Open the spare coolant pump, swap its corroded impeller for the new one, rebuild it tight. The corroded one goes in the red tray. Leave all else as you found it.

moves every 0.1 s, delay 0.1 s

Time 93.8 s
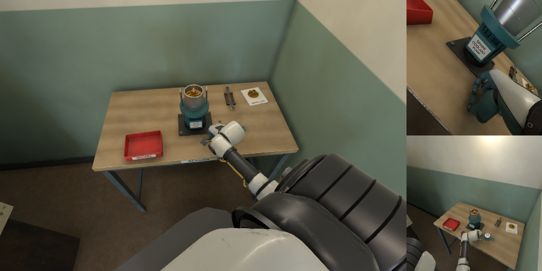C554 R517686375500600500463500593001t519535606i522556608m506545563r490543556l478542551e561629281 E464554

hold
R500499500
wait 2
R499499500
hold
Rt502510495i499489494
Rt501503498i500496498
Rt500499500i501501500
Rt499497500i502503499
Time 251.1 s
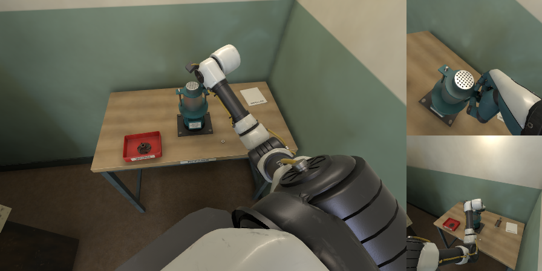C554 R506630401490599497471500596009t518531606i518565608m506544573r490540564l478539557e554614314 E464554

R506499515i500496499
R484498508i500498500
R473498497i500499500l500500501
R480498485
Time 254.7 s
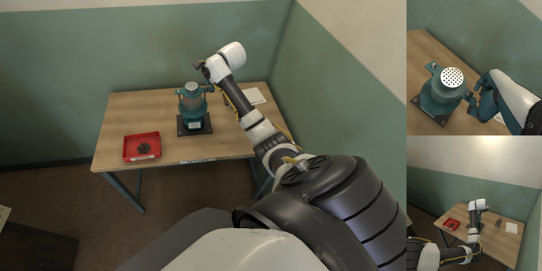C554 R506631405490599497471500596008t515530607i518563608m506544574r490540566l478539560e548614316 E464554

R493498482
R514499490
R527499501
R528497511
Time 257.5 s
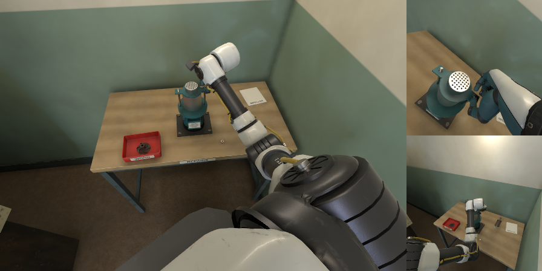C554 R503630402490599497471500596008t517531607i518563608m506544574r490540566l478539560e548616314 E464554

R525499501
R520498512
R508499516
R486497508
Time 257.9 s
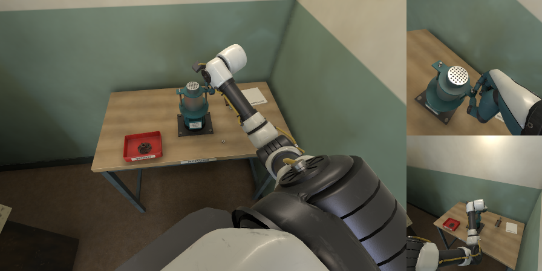C554 R509631403490599497471500596007t517531607i518563608m506544574r490540566l478539560e554613316 E464554

R473498496
R479498485
R492498482
R514499490
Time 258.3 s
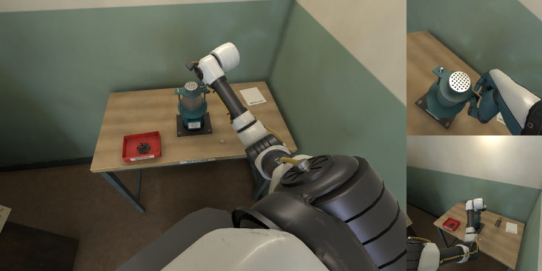C554 R502630402490599497471500596008t517531607i518563608m506544574r490540566l478539560e548616314 E464554

R526499501
R521498512
R507499515
R485497508
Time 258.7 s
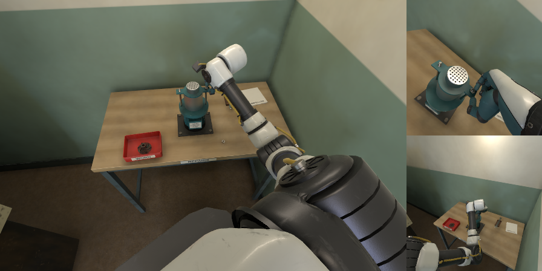C554 R510631403490599497471500596007t517531607i518563608m506544574r490540566l478539560e554613316 E464554

R473498496
R479498485
R492498482
R514499490
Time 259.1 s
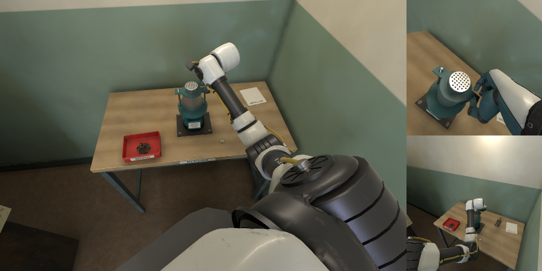C554 R503630402490599497471500596008t517531607i518563608m506544574r490540566l478539560e548616314 E464554

R526499501
R520498513
R508499516
R485497508
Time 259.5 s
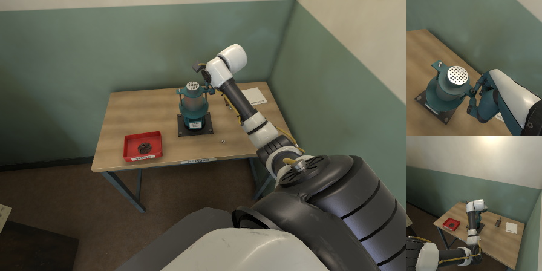C554 R509631404490599497471500596007t517531607i518563608m506544574r490540566l478539560e554613316 E464554

R473498496
R479498484
R492498482
R514499490
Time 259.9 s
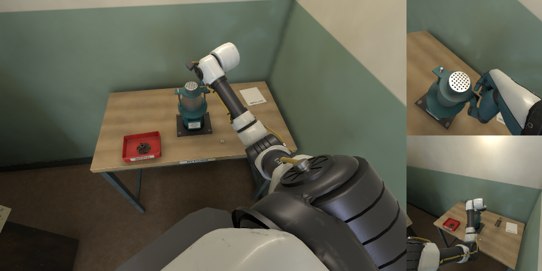C554 R503630402490599497471500596008t517531607i518563608m506544574r490540566l478539560e548616314 E464554

R526499500
R523498504
hold
hold
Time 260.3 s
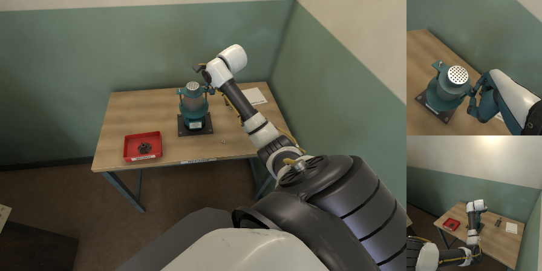C554 R510631402490599497471500596007t517531607i518563608m506544574r490540566l478539560e558613314 E464554

hold
hold
hold
hold
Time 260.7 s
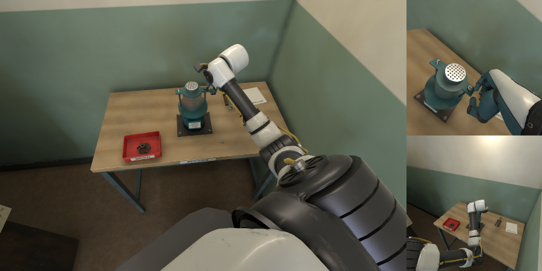C554 R510630402490599497471500596007t517531607i518563608m506544574r490540566l478539560e557613314 E464554

R500499500
hold
hold
hold
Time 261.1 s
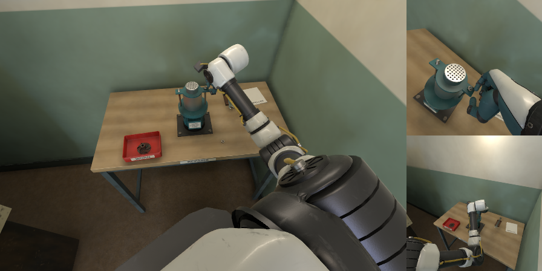C554 R510631402490599497471500596007t517531607i518563608m506544574r490540566l478539560e557613314 E464554

R500490499t500497500i500503500
R500482498
R501478496
R504482492
R510491483500499499500
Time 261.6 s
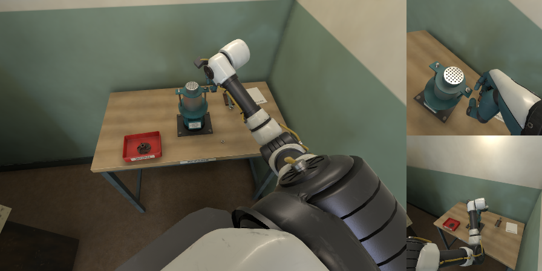C554 R510625401490599497471500596011t517528607i518566608m506544574r490540566l478539560e559611316 E464554

R517500474
R523512464500499498500
R525521459501498498500
R522532460501497498500
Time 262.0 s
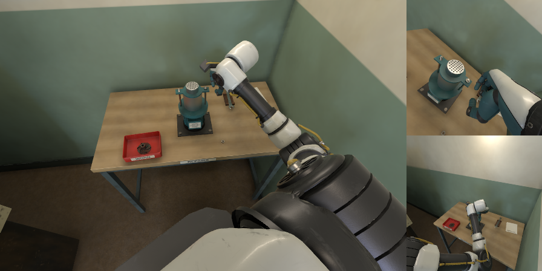C554 R518627391492600498470500595012t517528607i518566608m506544574r490540566l478539560e580606308 E464554

R518541466501497497500
R513549474500497497500
R509554481500497497500
R506557487501497497500
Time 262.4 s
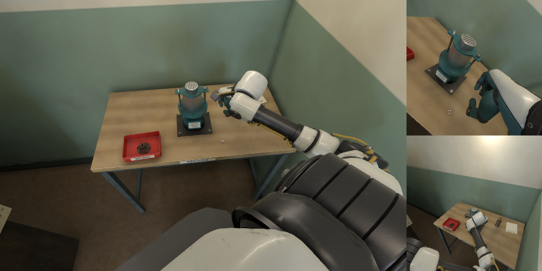C554 R524644379496600499466500594012t517528607i518566608m506544574r490540566l478539560e590605297 E464554

R504557491501498497500
R502553494501498497500
R501545497
R500533499
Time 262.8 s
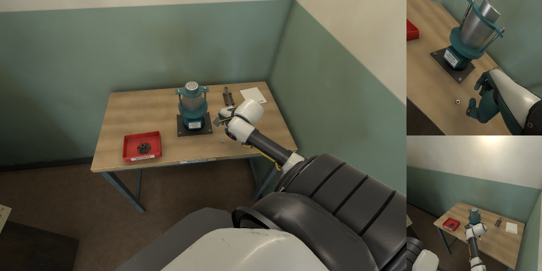C554 R527665376499600500463500593012t517528607i518566608m506544574r490540566l478539560e581618287 E464554

R500522500
R499510500
hold
R499499499
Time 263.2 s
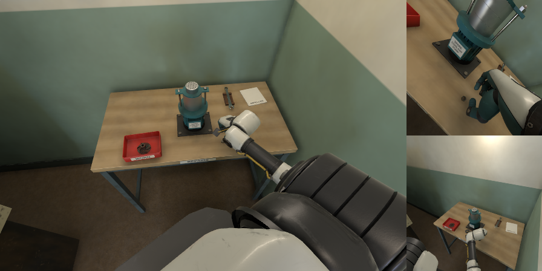C554 R527674376500600500463500593012t517528607i518566608m506544574r490540566l478539560e578621285 E464554

hold
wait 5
R498505499
R498512498500499500500
R498520497
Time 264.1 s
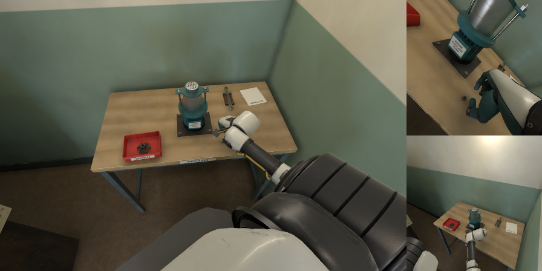C554 R527675376500600500463500593012t517528607i518566608m506544574r490540566l478539560e576622284 E464554

R498522498
R499520499
R499514500
R500509500
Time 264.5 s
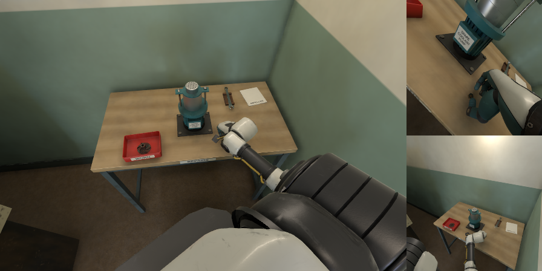C554 R527683375500600500462500593012t517528607i518566608m506544574r490540566l478539560e572624282 E464554

R499507500
hold
hold
Ri499501500
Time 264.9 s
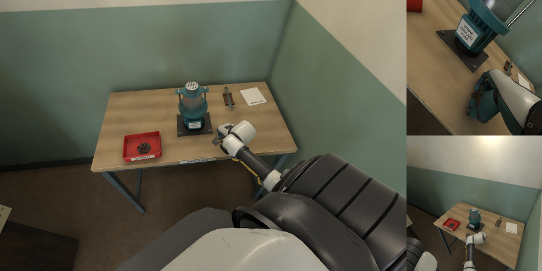C554 R526686375500600500462500593011t517528607i517566607m506544574r490540566l478539560e571625282 E464554

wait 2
Rt500505500i500496501
hold
Ri500495500
Rt500502500i501495500
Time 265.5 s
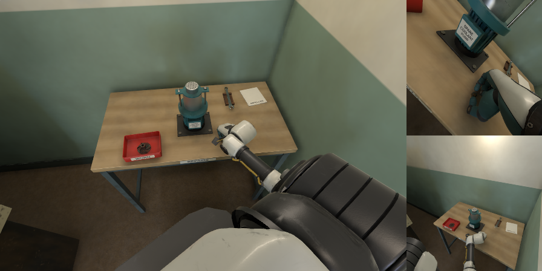C554 R526686375500600500462500593005t517533607i518562608m506543574r490540566l478539560e571625282 E464554

Ri501495500
Rt500501500i501495500
Rt500501498i500497498
Rt502511493i502490493m500500498r500500498l501500498
